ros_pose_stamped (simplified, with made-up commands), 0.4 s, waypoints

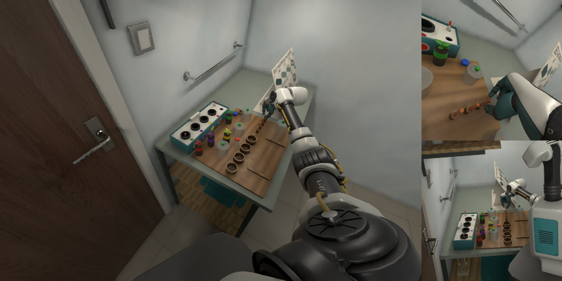R 545 -627 85, 9 -2 -100, 96 -26 9, 7, tips 15 31 124, 16 63 125, 6 43 74, -10 40 66, -22 39 60. Base. Head -28 45. Camera 88 -44 623, 59 -33 -74, -47 -88 2
pose: {position: {x: 0.5446, y: -0.6275, z: 0.0852}, orientation: {x: 0.793, y: 0.608, z: 0.027, w: 0.035}}
gripper: {position: 0.0075}
thumb: {thumb_x: 0.0151, thumb_y: 0.0306, thumb_z: 0.1244}
index: {index_x: 0.0157, index_y: 0.0630, index_z: 0.1253}
middle: {middle_x: 0.0065, middle_y: 0.0432, middle_z: 0.0742}
ring: {ring_x: -0.0101, ring_y: 0.0400, ring_z: 0.0657}
little: {little_x: -0.0216, little_y: 0.0390, little_z: 0.0595}
base: {forward: 0.0000, left: 0.0000, turn_left: 0.000}
head: {pan: -0.489, tilt: 0.786}

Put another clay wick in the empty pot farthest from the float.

pose: {position: {x: 0.5444, y: -0.6293, z: 0.0837}, orientation: {x: 0.793, y: 0.608, z: 0.027, w: 0.036}}
gripper: {position: 0.0000}
thumb: {thumb_x: 0.0152, thumb_y: 0.0366, thumb_z: 0.1244}
index: {index_x: 0.0157, index_y: 0.0574, index_z: 0.1254}
middle: {middle_x: 0.0065, middle_y: 0.0431, middle_z: 0.0742}
ring: {ring_x: -0.0102, ring_y: 0.0399, ring_z: 0.0649}
little: {little_x: -0.0213, little_y: 0.0390, little_z: 0.0598}
